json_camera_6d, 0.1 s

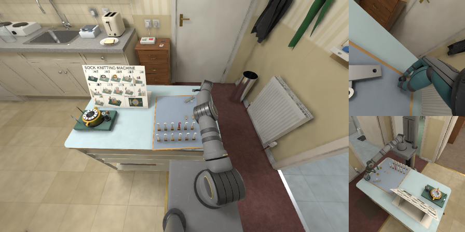R 218 -171 957, 0 58 81, 22 -79 57, 9, tips 13 24 105, 13 55 106, 5 37 63. Base. Camera 698, 0 -58 -81
{"arm": {"position": [0.218, -0.171, 0.957], "rotation": [-0.976, -0.176, 0.129, 0.218, -0.792, 0.570], "gripper": 0.009, "thumb": [0.013, 0.024, 0.105], "index": [0.013, 0.055, 0.106], "middle": [0.005, 0.037, 0.063]}, "base": [0.000, 0.000, 0.000]}

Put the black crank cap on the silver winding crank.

{"arm": {"position": [0.218, -0.171, 0.957], "rotation": [-0.976, -0.176, 0.129, 0.218, -0.792, 0.570], "gripper": 0.002, "thumb": [0.013, 0.029, 0.105], "index": [0.014, 0.049, 0.106], "middle": [0.005, 0.037, 0.063]}, "base": [0.000, 0.000, 0.000]}
